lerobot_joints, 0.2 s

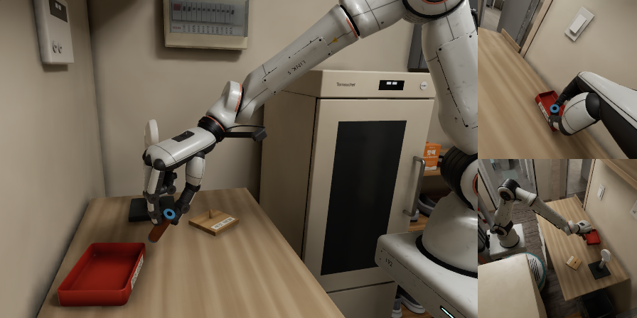R joints 29 18 109 57 49 -119, 660 -147 125, 22 9 -97, 88 41 24, 6, tips 22 46 176, 23 83 178, 9 64 89, -14 61 79, -31 59 72. Torso joints 510. Base. Camera 653 449 419, -22 -93 -28, -97 23 3
{"j1.pos": 29.5, "j2.pos": 18.3, "j3.pos": 109.0, "j4.pos": 57.5, "j5.pos": 48.9, "j6.pos": -118.8, "grip.pos": 5, "thumb_x.pos": 21.8, "thumb_y.pos": 45.9, "thumb_z.pos": 176.2, "index_x.pos": 23.3, "index_y.pos": 83.1, "index_z.pos": 177.9, "middle_x.pos": 9.1, "middle_y.pos": 64.0, "middle_z.pos": 88.8, "ring_x.pos": -14.0, "ring_y.pos": 60.9, "ring_z.pos": 79.2, "little_x.pos": -31.0, "little_y.pos": 59.2, "little_z.pos": 72.0, "t1.pos": 510.3, "forward.pos": 0.0, "left.pos": 0.0, "turn_left.pos": 0.0}

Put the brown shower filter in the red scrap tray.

{"j1.pos": 27.6, "j2.pos": 19.8, "j3.pos": 106.6, "j4.pos": 56.3, "j5.pos": 48.9, "j6.pos": -125.0, "grip.pos": 0, "thumb_x.pos": 24.7, "thumb_y.pos": 67.9, "thumb_z.pos": 169.2, "index_x.pos": 26.3, "index_y.pos": 62.5, "index_z.pos": 170.1, "middle_x.pos": 9.1, "middle_y.pos": 63.6, "middle_z.pos": 88.9, "ring_x.pos": -14.5, "ring_y.pos": 60.6, "ring_z.pos": 79.3, "little_x.pos": -30.3, "little_y.pos": 58.9, "little_z.pos": 72.5, "t1.pos": 510.3, "forward.pos": -0.1, "left.pos": 0.1, "turn_left.pos": 0.0}
